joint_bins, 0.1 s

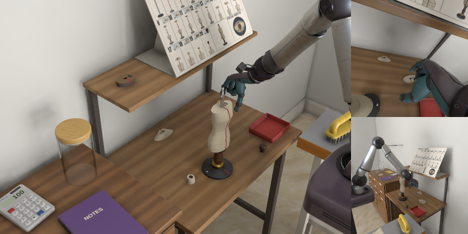R joints 14 32 -7 111 -89 -17 102, 568 -94 187, 9 29 -95, 94 -33 -1, 48, tips 15 4 125, 15 90 125, 6 43 74, -10 41 65, -22 39 59. Torso joints 664. Base. Camera -146 976 1070, 54 -59 -60, -74 -67 0

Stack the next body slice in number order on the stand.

133 143 128 116 128 120 120 128 128 128 128 128 128 128 128 128 128 128 128 128 128 128 128 128 128 128 128
